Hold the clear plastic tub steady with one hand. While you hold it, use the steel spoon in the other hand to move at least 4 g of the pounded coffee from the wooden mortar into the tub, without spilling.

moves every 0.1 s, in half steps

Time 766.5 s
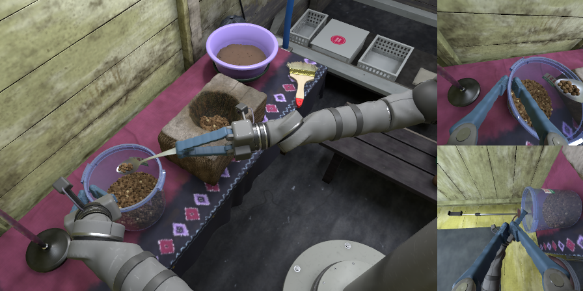C554 R472650354402509485506598516001e618639378 L418674341459561567585499553009e513614251

R488476495525492459500e432428644
R486478496527492458500
R483480496527490455500
R480482496527490455500
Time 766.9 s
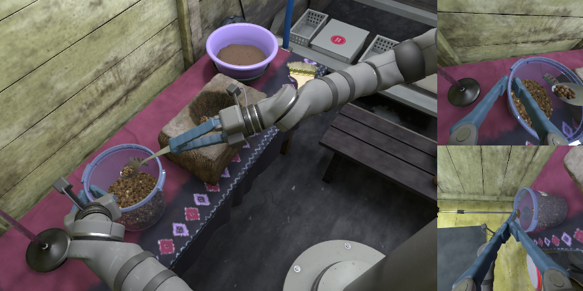C554 R469646353407534484528591531001e607627399 L418674341459561567585499553009e513614251

R478482496524488455500
R475482495524488455500
R472482492523486456500
R471482491523484459500
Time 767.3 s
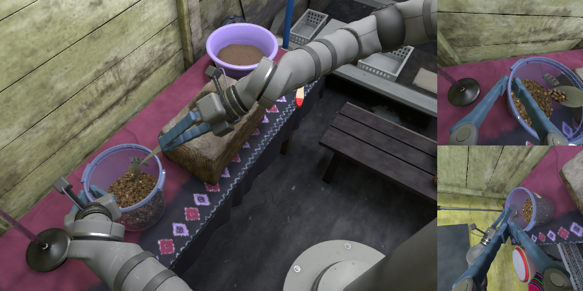C554 R465644353419557485546577545000e590611407 L418674341459561567585499553009e513614251

R472484492520484462500
R476488494516486470500
R482490495511490477500
R489496496
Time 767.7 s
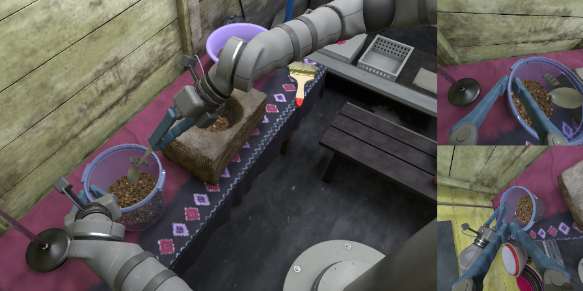C554 R461641352432571485554564555000e578597406 L418674341458561567585499553008e513614251

R495496497
hold
hold
hold
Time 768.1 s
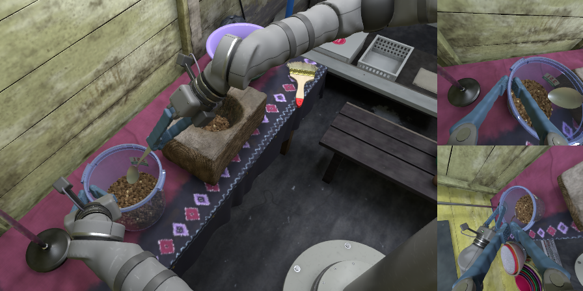C554 R461641352433572485555562556000e576596405 L418674341458561567585499553008e513614251

hold
hold
R507492505500504500500
R515482508497508500500
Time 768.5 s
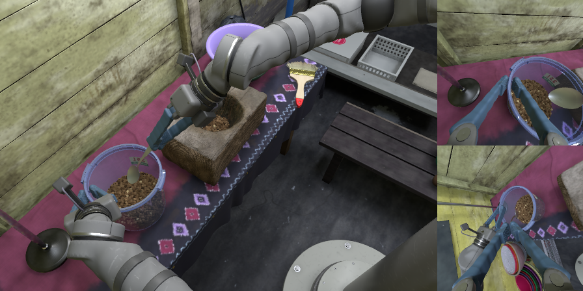C554 R461641352433572485555563555000e576596405 L418674341459561567585499553009e513614251

R530464519496516501500
R543452528493524501500
R557448541493532501500
R568454550490538501500
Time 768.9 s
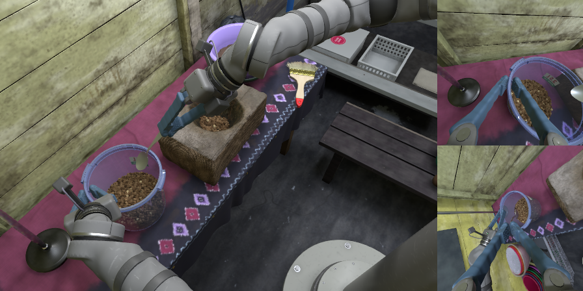C554 R469633356430571492562565544000e580596410 L418674341459561567585499553009e513614251

R575468562489542499500
R580480571487544501500
R582494575487546501500
R580502576487546501500
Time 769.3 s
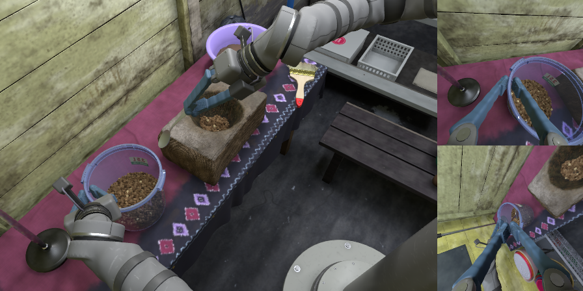C554 R480630366429571503569568526000e589600417 L418674341459561567585499553008e513614251

R579510575487548501500
R577518573487548501500
R576524572489548502500
R575530570487546503500
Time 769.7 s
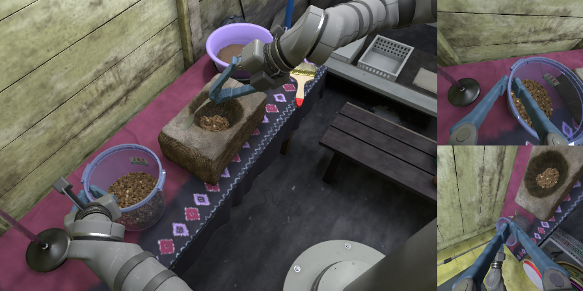C554 R493632378431571516572570502000e600605421 L418674341459561567585499553008e513614251

R575534570487546503500
R573538569488546505500
R572546567490544504500
R568558565490540504500
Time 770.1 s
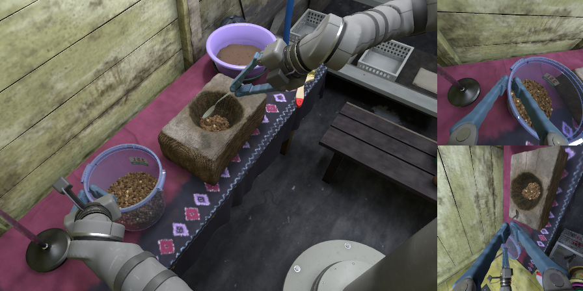C554 R507639391436571529566571476000e611611422 L418674341459561567585499553008e513614251

R561574564491534502500
R553586557493526501500
R538596544494518500500
R525600531495512497500
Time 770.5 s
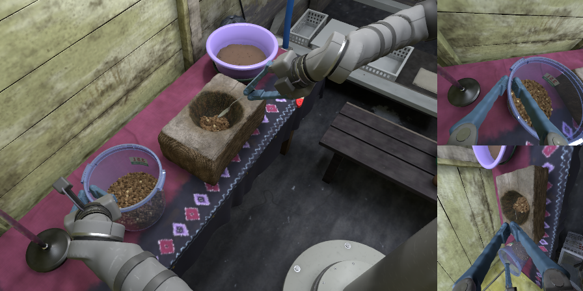C554 R515653400440572536561570463000e622616423 L418674341459561567585499553008e513614251

R510596518495506494500
R502586511496502493500
R497566508498500494500
R494550508
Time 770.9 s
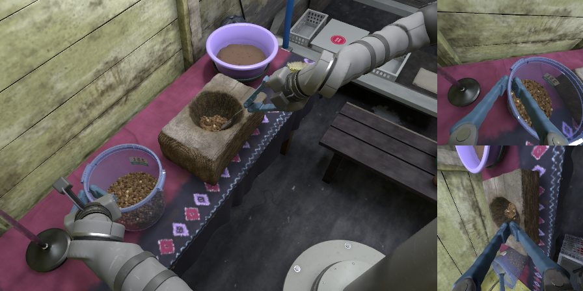C554 R516666402443574535563567460000e625618421 L418674341459561567585499553008e513614251

R495538507501500504500
R498534504506500513500
R501532502513500521500
R501528502515500527500
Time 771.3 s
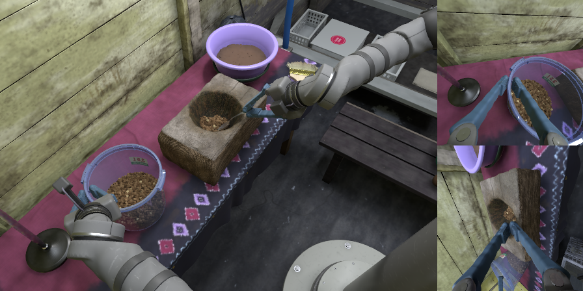C554 R515673403439569538558572463000e627620420 L418674341459561567585499553008e513614251

R498524501517500528500
R494518502515498527500
R487512503514498522500
R483508502511500519500
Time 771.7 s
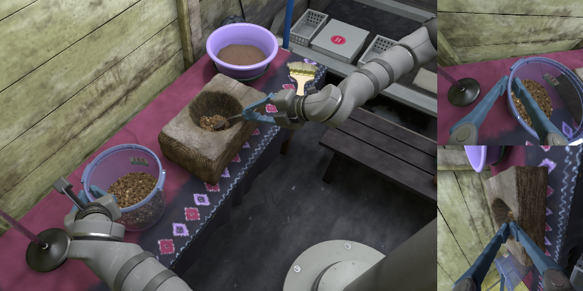C554 R514676403429556543547583470000e631623417 L418674341459561567585499553009e513614251

R482504497511500519500
R485504495513500521500e497512484
R488502495514500522500
R490502495514500525500
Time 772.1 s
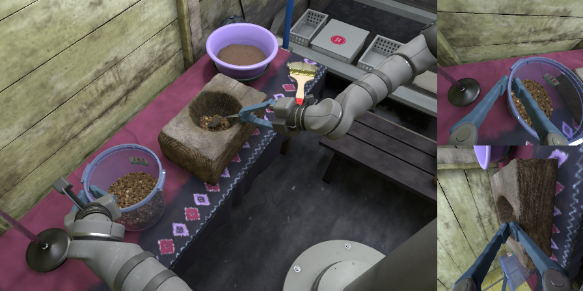C554 R512676403424544547537590476000e630625414 L418674341459561567585499553008e513614251

R492500494514500525500
R496502495515500527500
R496498498515500527500
R499498498514500525500
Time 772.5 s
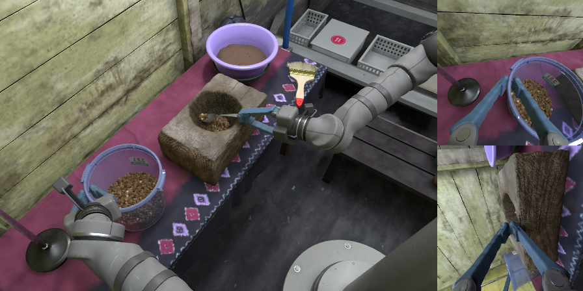C554 R511677402418528550523596484000e630628410 L418674341459561567585499553008e513614251

R497496497514498522500
R499496498514500522500
R498494501514500522500
R498492501513500521500
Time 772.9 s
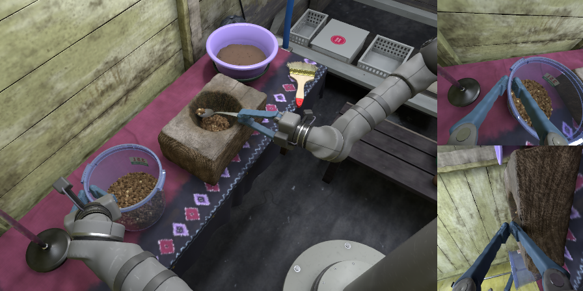C554 R510676402416514552511599492000e630630407 L418674341459561567585499553009e513614251

R501488502511500519500
R504484499511500519500
R512476492513500521500
R519466486513500524500
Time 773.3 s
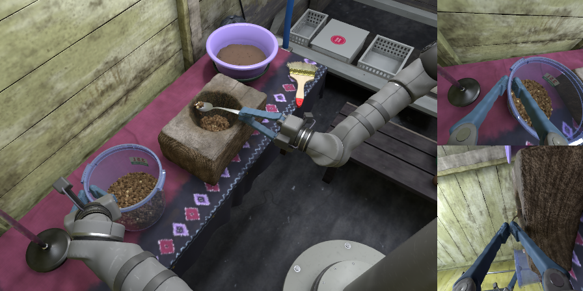C554 R511673402415502552501600498000e630632404 L418674341459561567585499553009e513614251

R527458482514500525500
R528452478514498525500e510506494
R519454470514496522500
R505458461511492519500
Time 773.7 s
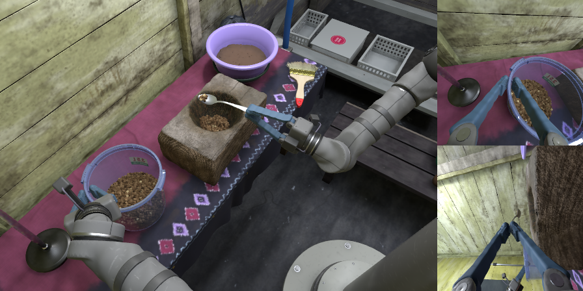C554 R515665397415485550487599507000e632633403 L418674341459561567585499553009e513614251

R486466451508486515500
R473474442506480510500
R460480436502476506500
R453484432501476504500
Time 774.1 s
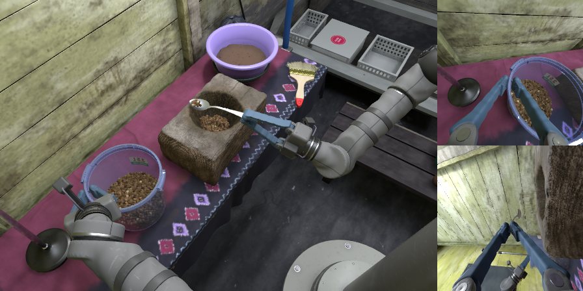C554 R511661388411479541480598508001e629633402 L418674341459561567585499553009e513614251

R449486430500474503500
R448486431501474502500e452488500
R446488433501474502500e448486501
R444488432501474502500
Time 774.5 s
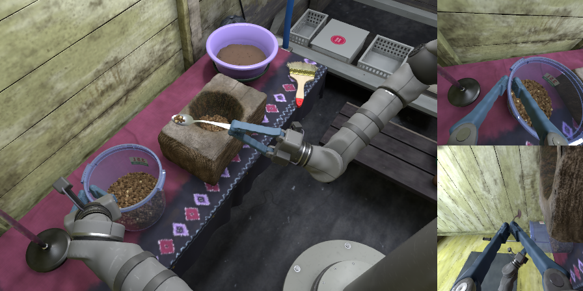C554 R502659376407477527478597505001e622632401 L418674341459561567585499553008e513614251

R441490435501474502500
R438494438500472500500
R434496443500470500500
R430498444500470500500
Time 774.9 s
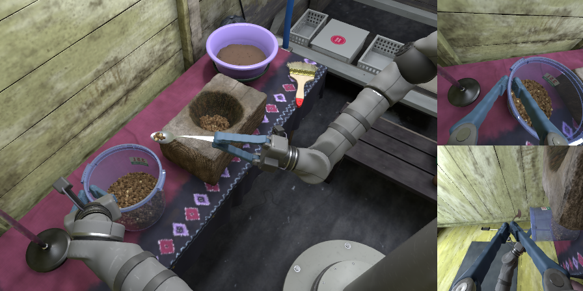C554 R491658366404476512476597502000e612629400 L418674341459561567585499553009e513614251

R428500448500470500500
R427502450500470500500
R431502457500472497500
R440502465500476497500
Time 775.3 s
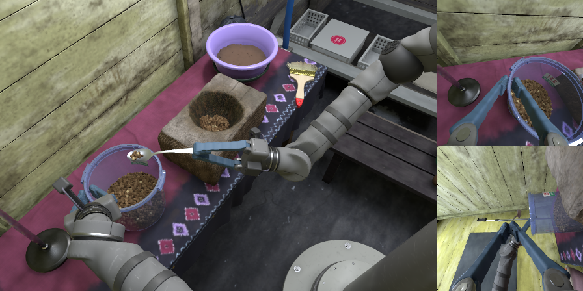C554 R479658358403476496476597498000e601625397 L418674341459561567585499553009e513614251

R455500473500482497500
R469500480502488499500
R482502489
R490500495500496500500
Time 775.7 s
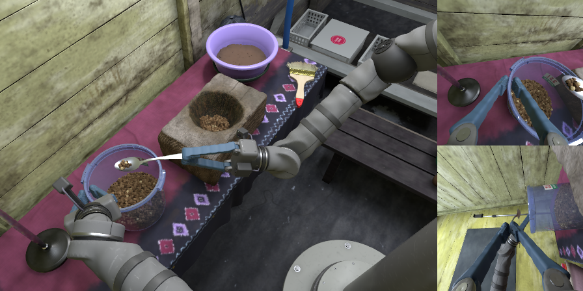C554 R474658355403476490477597497000e595623394 L418674341459561567585499553009e513614251

hold
hold
hold
hold
